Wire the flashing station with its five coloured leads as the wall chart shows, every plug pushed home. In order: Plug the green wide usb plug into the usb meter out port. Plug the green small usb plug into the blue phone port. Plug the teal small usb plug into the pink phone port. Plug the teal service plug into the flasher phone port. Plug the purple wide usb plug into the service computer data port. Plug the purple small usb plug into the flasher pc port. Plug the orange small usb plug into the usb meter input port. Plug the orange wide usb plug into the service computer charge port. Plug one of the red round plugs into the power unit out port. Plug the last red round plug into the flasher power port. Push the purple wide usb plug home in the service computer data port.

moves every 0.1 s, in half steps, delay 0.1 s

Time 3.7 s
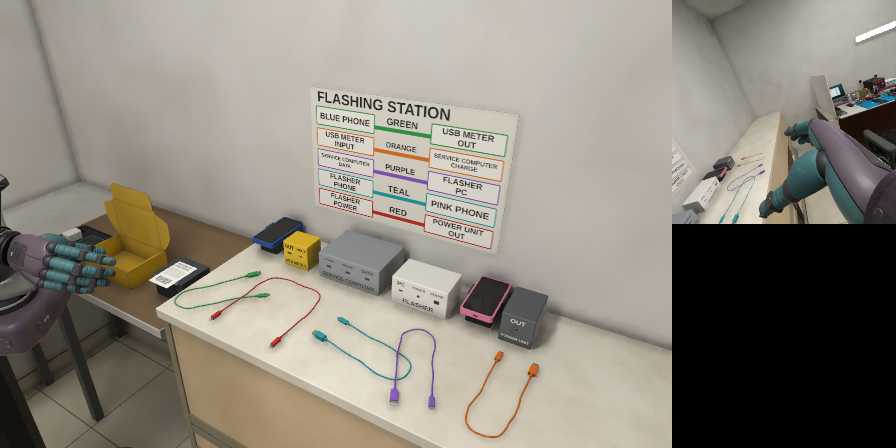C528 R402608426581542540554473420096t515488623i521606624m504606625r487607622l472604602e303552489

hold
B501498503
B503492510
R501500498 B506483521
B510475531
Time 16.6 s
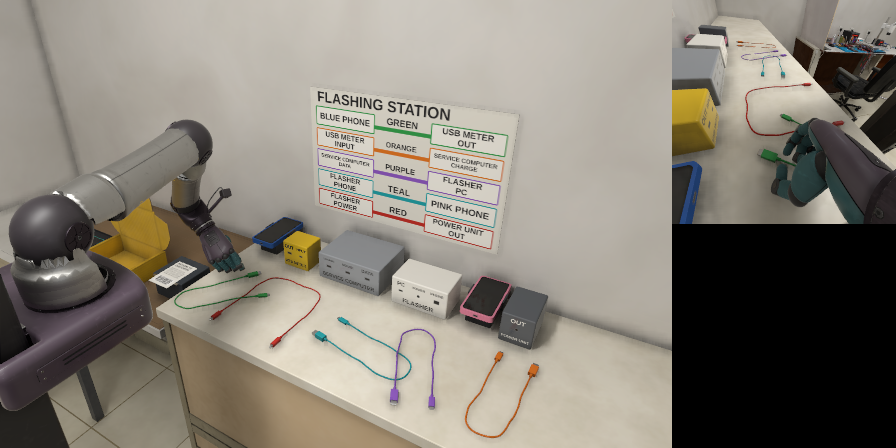C528 R429689544542588521541502409007t517530606i518560607m506544573r490541566l479539559e421584500

Rt500503500m500500501
Rt501504498i501496497m500500499r500501499
Rt500501500i500501500m500501500r500501500l500500501
Ri500501500m500501500
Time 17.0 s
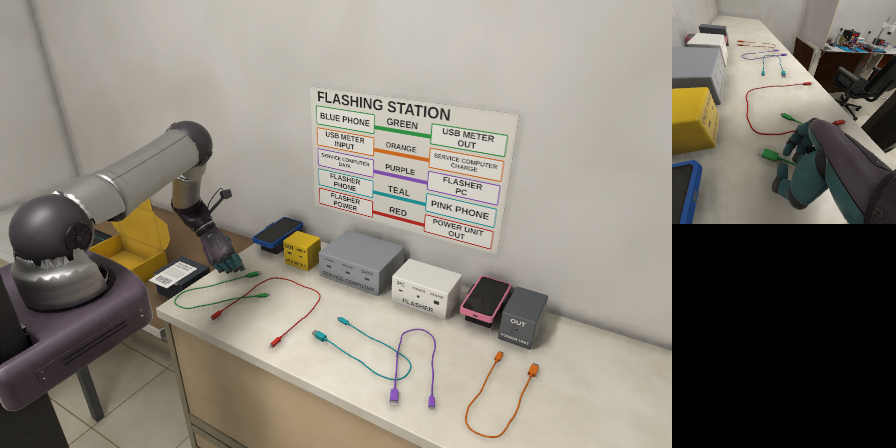C528 R430690545542588521541502409003t518533605i518559607m506543574r490540566l479539559e421585500

Rm500500501
hold
R502502494
R503510490
R507520483
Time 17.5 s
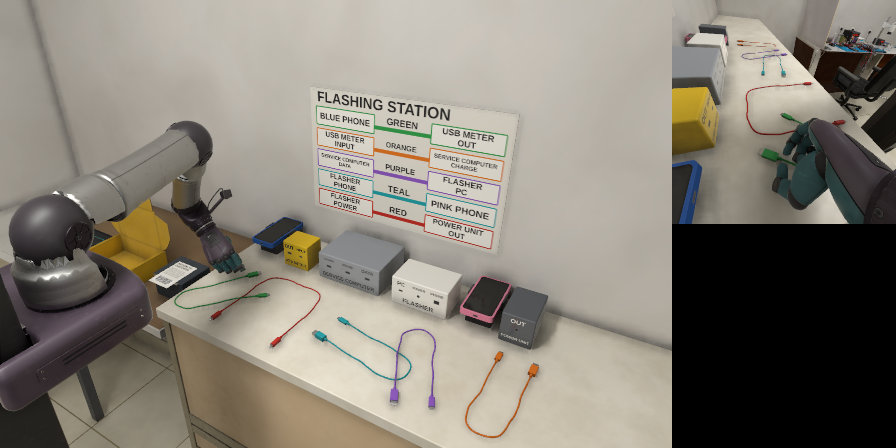C528 R430690544542588521541502409005t518533606i518561608m506544575r490541566l479539560e421585500

R510532478
R510536478
R506534485
R503526490
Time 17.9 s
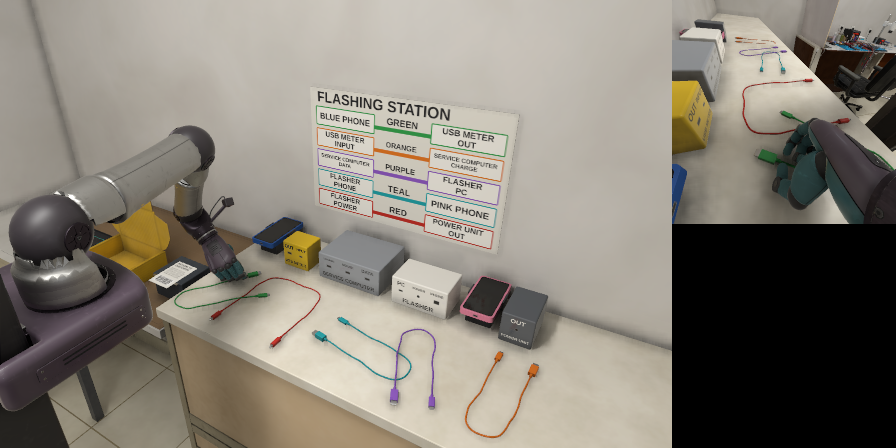C528 R431696541542588521541502409005t518533606i518561608m506544575r490541566l479539560e422587500

R501518496
R501510498
hold
hold
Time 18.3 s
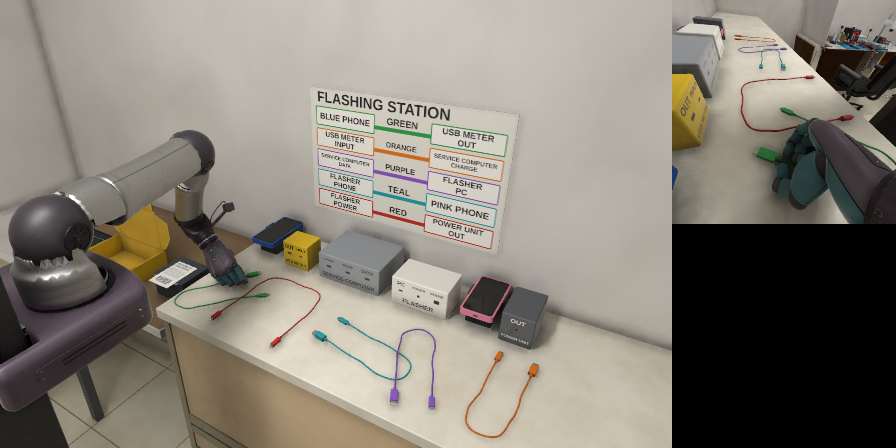C528 R431698541542588521541502409004t518533606i518561607m506544575r490541566l479539560e421590500

R501498498
R502492499t500503500i500497501
R502488499t501506497i501495498m500500498r500500499l500500499
Rt501513493i502489494m500500497r500500497l501500497
R502492499t502516491i503486491m500500497
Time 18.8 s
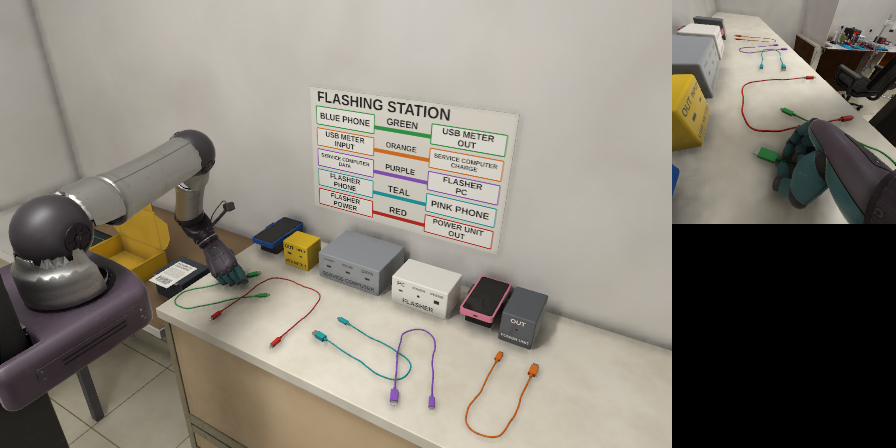C528 R431698541542588521541502409001t518535606i519559607m506543574r490541566l479539560e422589500

Rt499497503i499502503m500500501r500500501l500500501
Rt500497502i500500502m500500501r500500501l500500501
Rt499494503i499505504m500500502r500500502l500500502
Rm500500501
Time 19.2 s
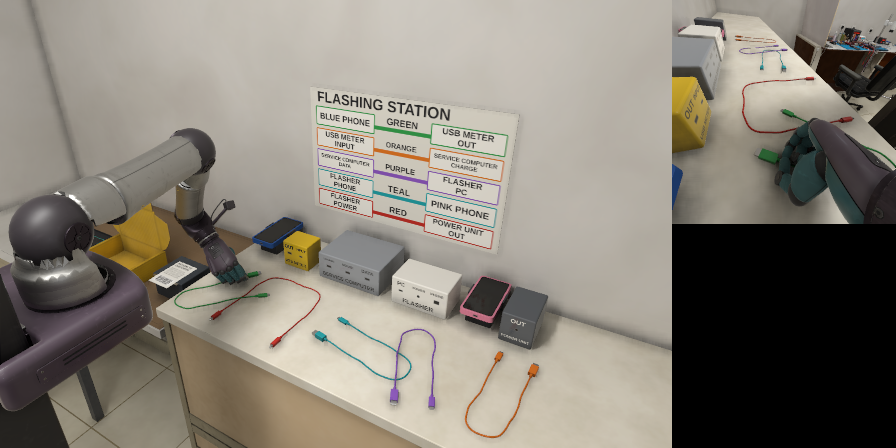C528 R432697541542588521541502409000t518539605i519555606m506543573r490540565l479539559e422589500

hold
hold
R501502496
R501504496
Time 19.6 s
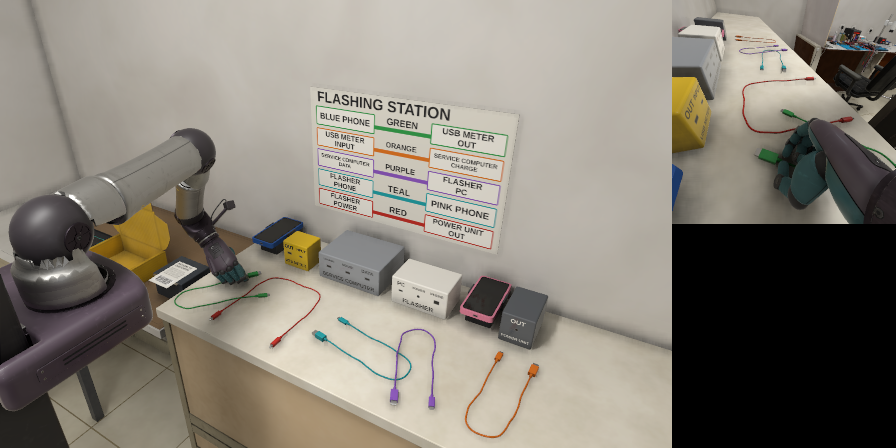C528 R432697541542588521541502409000t517536606i519558608m506543574r490540566l479539560e422589500

R501506498
R501504498
R502502499
R506502500
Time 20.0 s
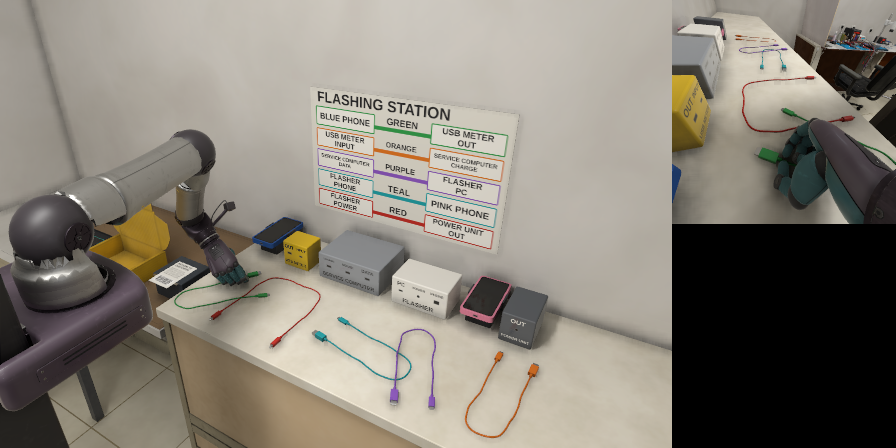C528 R432698541542588521541502409000t517536606i519558608m506543574r490540566l479539560e422589500

R508502500
R508502500
hold
hold
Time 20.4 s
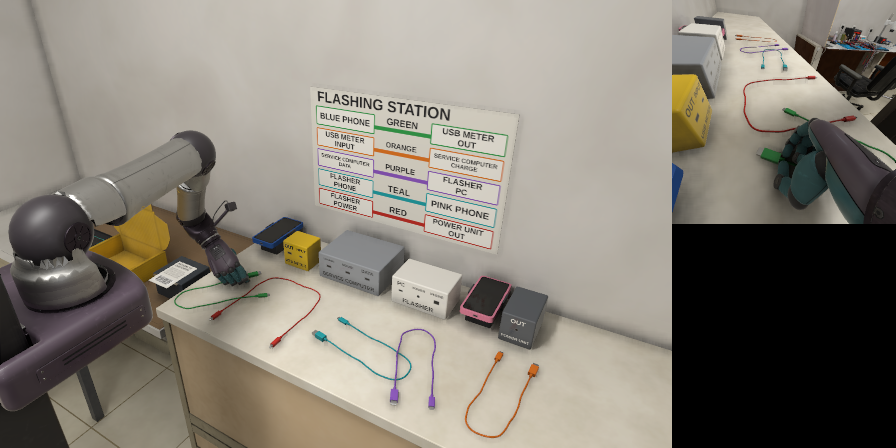C528 R433698542542588521541502409000t517536606i519558607m506543574r490540566l479539560e422590500

Rt500500501
Rt500505501i500496501
hold
Rt500504500i500496500
Rt500500499i500499499
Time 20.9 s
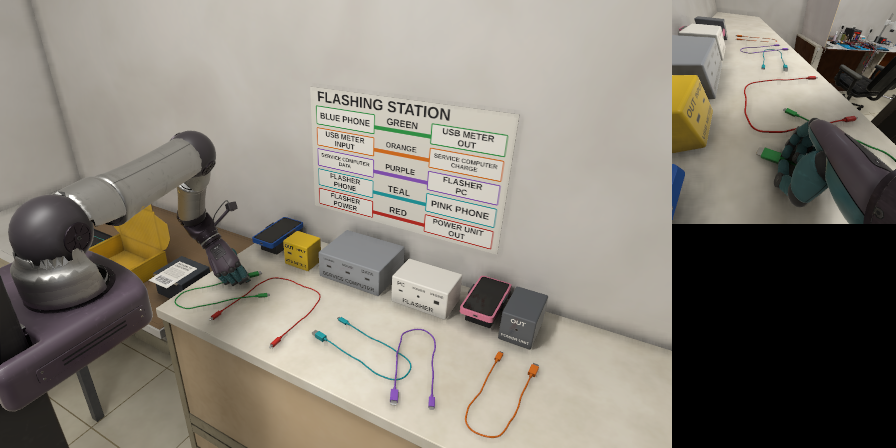C528 R433698542542588521541502409000t518539607i519555608m506543574r490540566l479539560e422590500

Rt501503497i501496497m500500499r500500499l500500499
Ri501496498m500500497r500500497l500500498
R501500498t500504498l500500497
R501494498i501495498m500500497r500500497
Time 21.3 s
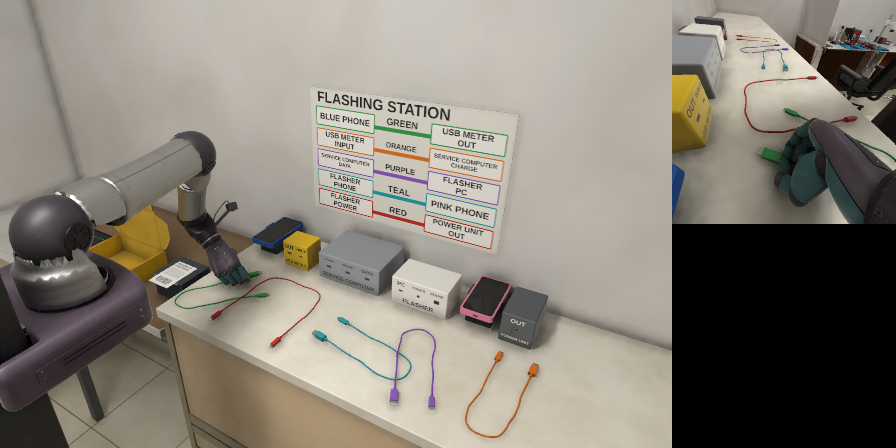C528 R433698542542588521541502409000t518539606i519555607m506543573r490540565l479539559e422590500

R501488498t500505498m500500497r500500497l501501498
R501480496i501494497m500500497l501501498
R501472496i500495498m500500497r500500497l501501498
R501468496t500504498i500496498m500500497r500500497l500500498
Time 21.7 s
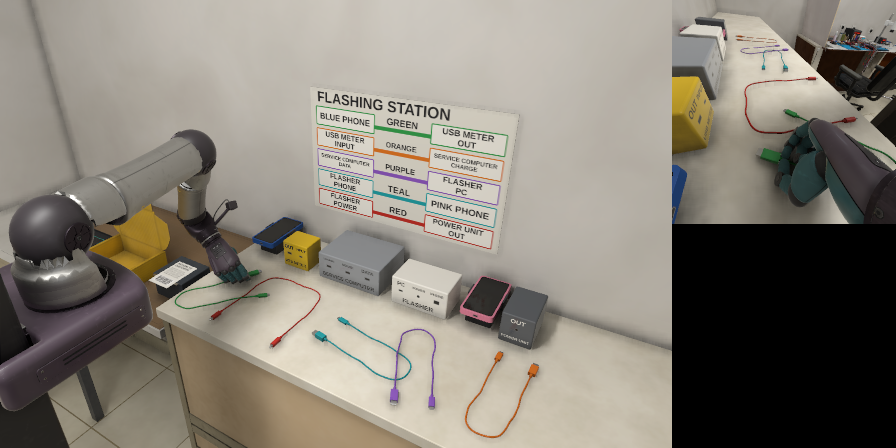C528 R433697542542588521541502409000t518539606i519554608m506543569r490540561l479540556e422589500

R501468498m500500497l500500498
R501472498r500501498l500501498
R501480498m500501498
R501488496
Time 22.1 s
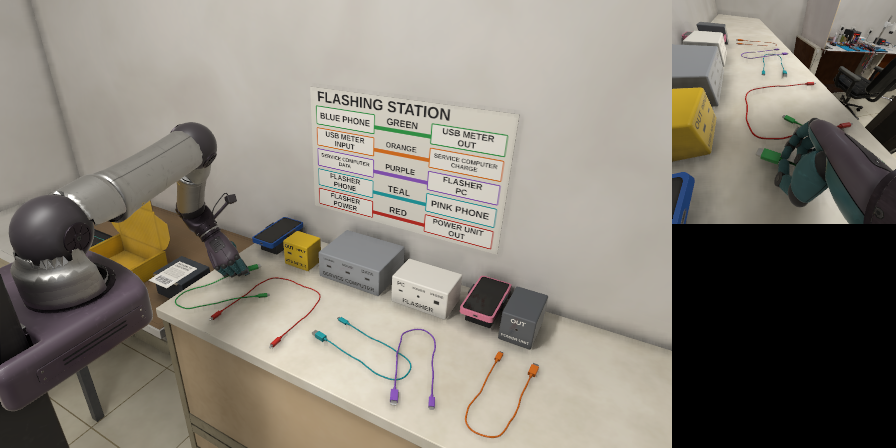C528 R433692542542588521541502409000t517539606i519554608m507543566r490540559l479540553e423585499

Rr499501499l500501499
hold
hold
R505496497501496498500
R511494497502492494500
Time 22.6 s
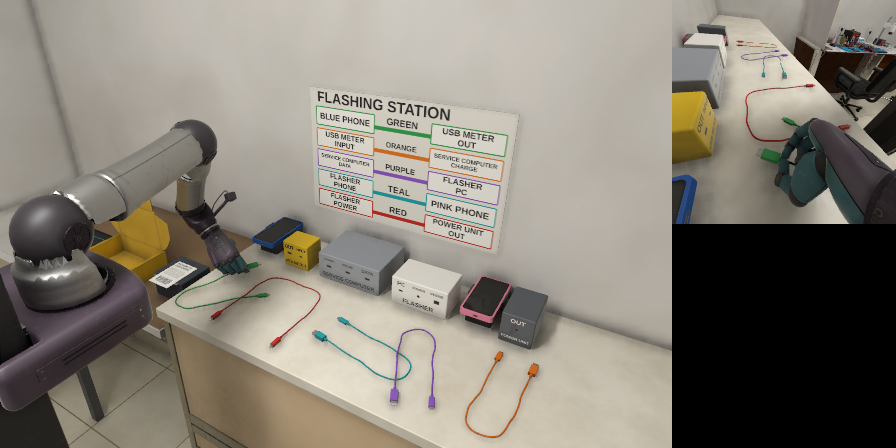C528 R433691542542588521541502409000t517539606i519554608m507544564r490542557l478542552e423584499

R520490495503484490500
R529486493504478487500
R536484489502470486500
R543484487501464488500
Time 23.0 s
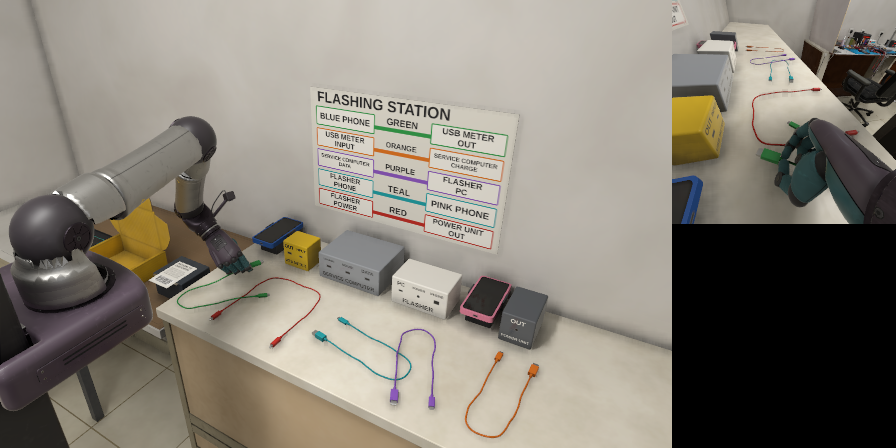C528 R436689542544586525548501412000t517539606i519554608m507544564r490542557l478542552e423581499

R547482486498460491500
R549484487495460495500
R549488487492462498500
R546492490489462501500
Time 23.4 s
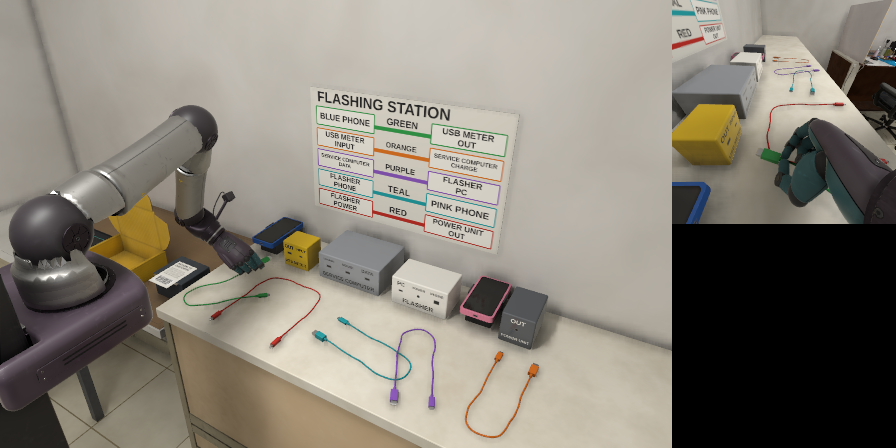C528 R444687541542584535566497425000t517539606i519554608m507544564r490542557l478542552e426575497

R544498498487468503500
R540502505486474505500
R536506514488482505500
R530508519491488504500
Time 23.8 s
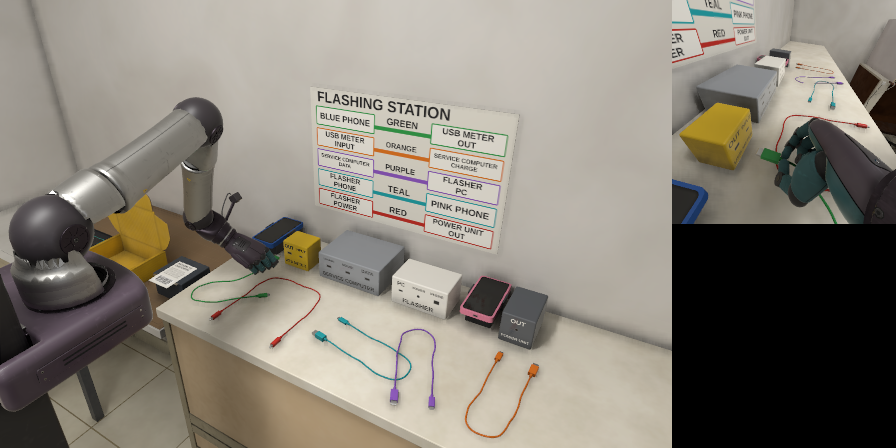C528 R451686540534587536580493440000t517539606i519554608m507544564r490542557l478542552e430571494

R522506518495494503500
R513504514
hold
hold
